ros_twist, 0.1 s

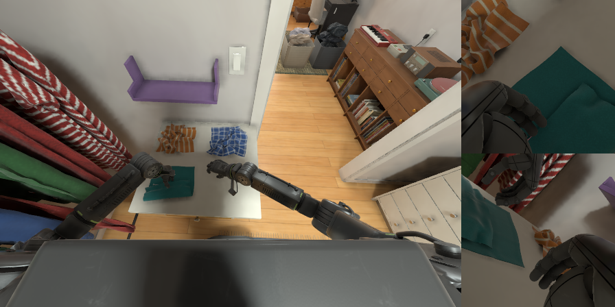R 434 88 887, 16 30 -94, 44 83 34, 30, tips 13 18 104, 18 61 105, 3 61 105, -11 61 103, -23 62 91. L 389 283 893, -40 -2 -92, -92 -5 40, 31, tips 12 -17 104, 18 -61 106, 3 -60 106, -11 -61 102, -23 -63 91. Base. Head 0 57. Camera 130 18 1547, 53 -1 -84, 0 -100 1

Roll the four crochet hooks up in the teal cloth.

right_twist: {linear: {x: 0.000, y: 0.000, z: 0.000}, angular: {x: 0.00, y: 0.00, z: 0.00}}
right_gripper: {position: 0.031}
right_thumb: {thumb_x: 0.000, thumb_y: 0.000, thumb_z: 0.000}
right_index: {index_x: 0.000, index_y: 0.000, index_z: 0.000}
right_middle: {middle_x: 0.000, middle_y: 0.000, middle_z: 0.000}
right_ring: {ring_x: 0.000, ring_y: 0.000, ring_z: 0.000}
right_little: {little_x: 0.000, little_y: 0.000, little_z: 0.000}
left_twist: {linear: {x: 0.051, y: -0.025, z: -0.021}, angular: {x: -0.03, y: 0.58, z: 0.13}}
left_gripper: {position: 0.030}
left_thumb: {thumb_x: 0.000, thumb_y: 0.000, thumb_z: 0.000}
left_index: {index_x: 0.000, index_y: 0.000, index_z: 0.000}
left_middle: {middle_x: 0.000, middle_y: 0.000, middle_z: 0.000}
left_ring: {ring_x: 0.000, ring_y: 0.000, ring_z: 0.000}
left_little: {little_x: 0.000, little_y: 0.000, little_z: 0.000}
cmd_vel: {linear: {x: 0.000, y: 0.000}, angular: {z: 0.00}}
head: {pan: 0.00, tilt: 0.00}
